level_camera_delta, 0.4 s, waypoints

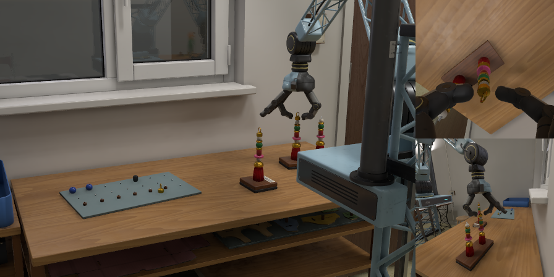R 332 444 1936, -1 100 0, -91 -1 40, 31, tips 0 -28 158, 30 123 158, 0 26 160, -30 122 159. Base. Camera 629, 0 26 97, 100 0 0

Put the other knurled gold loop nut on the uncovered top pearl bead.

R499460498500500500501t500500500i500501499m500501500r500503497 B500500500
